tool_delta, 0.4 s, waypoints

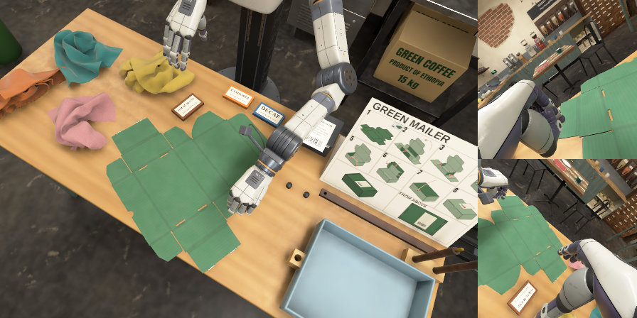R -78 604 598, 0 100 0, -46 0 -89, 96, tips 15 -12 123, 21 106 124, 4 106 125, -13 107 122, -28 104 102. L 37 792 235, -29 91 -31, 54 42 73, 0, tips 21 -44 80, 17 -47 124, 6 -43 74, -10 -41 66, -22 -39 60. Base. Camera 884, 6 90 43, 100 -7 0

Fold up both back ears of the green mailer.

R497501500500500500500 L501499499500500500500t500500499i499499500m500500500r500500500l500500500 B502537506
